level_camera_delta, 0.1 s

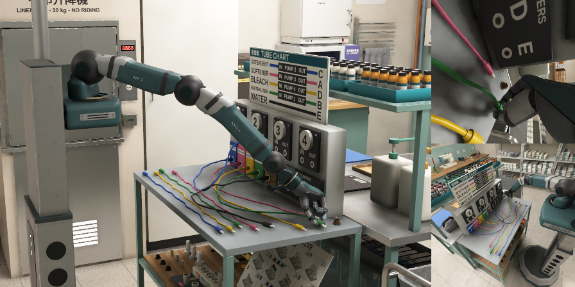R 330 684 1882, 23 85 -48, 91 0 42, 4, tips 15 34 124, 16 60 125, 6 45 63. Camera 707, 0 22 98, 100 0 0

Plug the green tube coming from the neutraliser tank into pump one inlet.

R488478495500501500496t501511497i502487496m500500500
